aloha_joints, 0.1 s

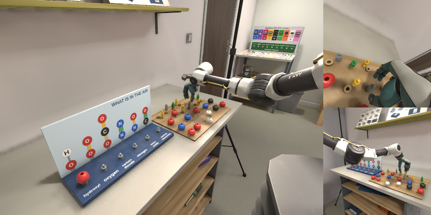R joints 21 54 59 31 -58 31, 431 -722 87, 0 0 -100, 64 -77 0, 41, tips 15 19 124, 24 74 125, 7 75 125, -10 40 66, -21 39 59. Torso joints 402. Base. Camera 280 228 520, 29 -84 -46, -95 -32 -2
[0.368, 0.936, 1.033, 0.539, -1.014, 0.537, 0.43, 0.015, 0.019, 0.124, 0.024, 0.074, 0.125, 0.007, 0.075, 0.125, -0.010, 0.040, 0.066, -0.021, 0.039, 0.059, 0.402, 0.000, 0.000, 0.000]

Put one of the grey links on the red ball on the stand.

[0.394, 0.933, 0.984, 0.542, -0.991, 0.500, 0.43, 0.015, 0.018, 0.124, 0.024, 0.075, 0.125, 0.007, 0.075, 0.125, -0.010, 0.040, 0.066, -0.021, 0.039, 0.059, 0.402, 0.000, 0.000, 0.000]
